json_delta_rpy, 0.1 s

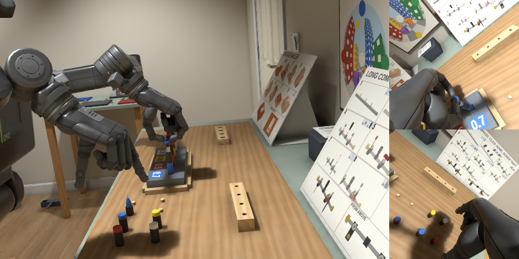R 416 -347 136, 1 0 -100, 100 0 1, 70, tips 15 -12 123, 16 102 125, 6 44 74, -10 40 66, -21 39 60. L 496 -89 120, 0 0 -100, -100 0 0, 4, tips 17 -33 107, 18 -60 108, 6 -43 69, -10 -41 62, -21 -40 56. Base. Camera 581 -996 371, -2 97 -24, 100 0 -10

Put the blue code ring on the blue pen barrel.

{"left": {"position": {"x": -0.4, "y": 0.6, "z": 0.3}, "grip": 0.01}}
